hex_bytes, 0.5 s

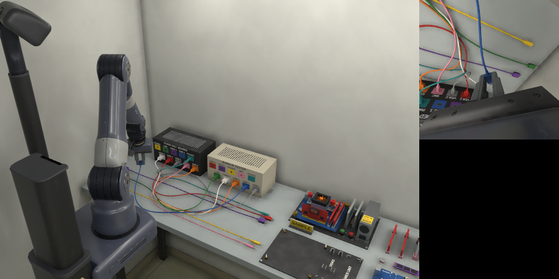R -311 920 1486, -3 97 25, -100 -1 -9, 15. Base. Camera 1825, 0 48 88, 100 1 0

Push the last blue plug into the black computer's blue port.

6E233584B9367F6C5BFFF800800800
